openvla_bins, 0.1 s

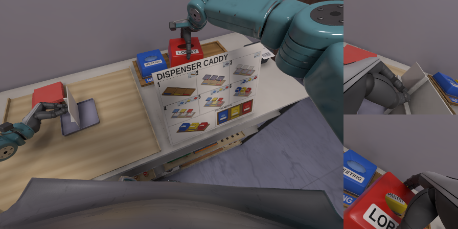R 60 -290 606, 0 50 86, -10 -86 50, 96, tips 15 -22 117, 21 116 119, 4 116 121. L -421 -28 569, 82 -23 53, 51 72 -47, 0, tips 15 -38 124, 17 -51 125, 6 -45 63. Base. Camera 565, 0 -51 -86

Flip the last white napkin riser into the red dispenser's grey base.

128 128 128 128 128 128 255 128 128 128 128 128 128 128 128 128 123 131 127 128 128 128 0 128 128 128 128 128 128 128 128 128 128 128 128
